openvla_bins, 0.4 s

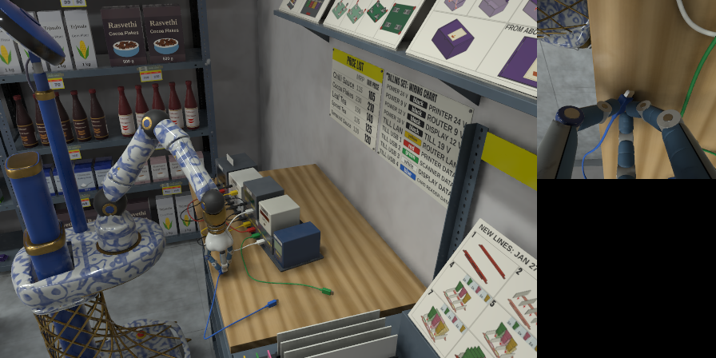R -151 293 1418, 8 89 46, 97 3 -23, 7, tips 0 -18 147, 7 3 147, -7 4 147. Base. Camera 1790, -2 -89 -46

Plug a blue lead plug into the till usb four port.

123 128 129 120 144 97 7 128 131 129 127 127 127 128 128 128 128 128 128
